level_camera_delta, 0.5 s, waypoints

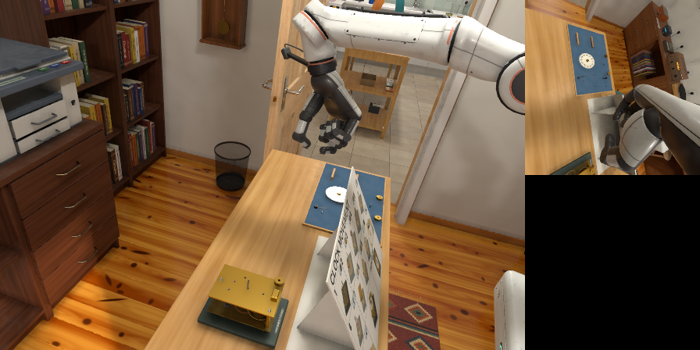R 171 421 777, -26 88 -39, 87 38 30, 19, tips 24 38 155, 24 95 156, 9 61 105, -14 57 94, -30 56 84. Base. Camera 1537, 6 54 84, 99 -10 0

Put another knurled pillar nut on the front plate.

R663503606500468503499t500499500i500500500m500500500r500500500l500500500 B500500500
